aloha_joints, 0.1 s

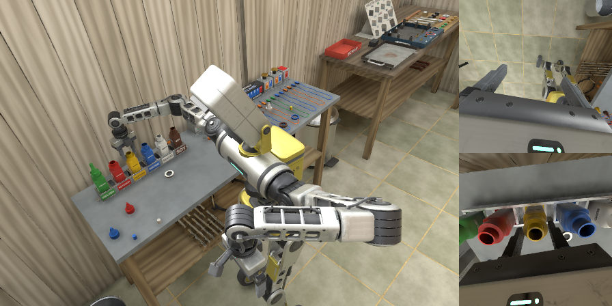R joints 63 87 -64 72 89 -88 57, 356 -615 146, 0 0 -100, -95 -30 0, 49. L joints 3 122 22 118 130 -94 35, 302 317 360, 0 0 -100, 0 -100 0, 110. Torso joints 478. Base. Camera 493 656 1095, -36 -67 -65, -83 54 -9
[0.051, 2.132, 0.383, 2.067, 2.268, -1.637, 0.618, 1.00, 1.099, 1.516, -1.123, 1.252, 1.551, -1.543, 0.992, 0.45, 0.478, 0.000, 0.000, 0.000]

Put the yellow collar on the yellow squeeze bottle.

[0.051, 2.132, 0.383, 2.067, 2.268, -1.637, 0.618, 1.00, 1.099, 1.516, -1.123, 1.252, 1.550, -1.543, 0.992, 0.53, 0.478, 0.000, 0.000, 0.000]
